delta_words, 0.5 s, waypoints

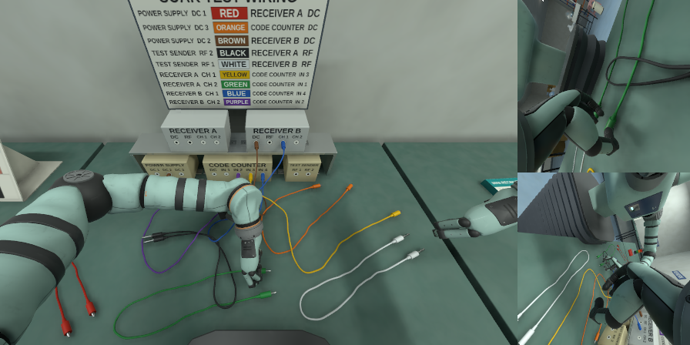R 350 352 178, -12 94 32, -94 0 -33, 9, tips 15 24 90, 15 54 92, 6 37 62. L 0 537 160, 34 94 -3, 10 0 100, 14, tips 14 -21 90, 14 -58 91, 6 -37 62. Base. Head 0 39. Camera 552, 0 73 68, 100 0 0

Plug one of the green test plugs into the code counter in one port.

R right 0t500500500i500501500m500500500 L down 17 tipaway 0 open 1t500500500i499500500m500500500 B500500500
